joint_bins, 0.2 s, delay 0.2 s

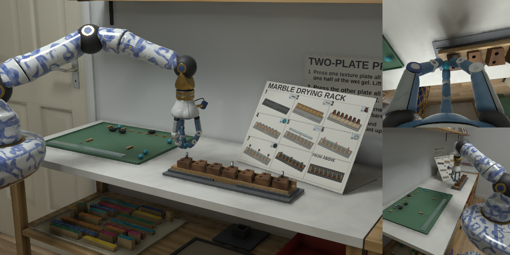R joints 27 62 -49 65 45 71 56, 430 -458 95, -1 1 -100, -64 -77 0, 15, tips 0 -16 146, 13 8 146, -13 8 146. Torso joints 532. Base. Camera -947 -1415 597, 80 54 -26, 56 -83 -1

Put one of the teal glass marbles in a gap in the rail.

133 131 129 120 128 131 129 1 128 128 128 128 128 128 128 128 128 128 128 128 128
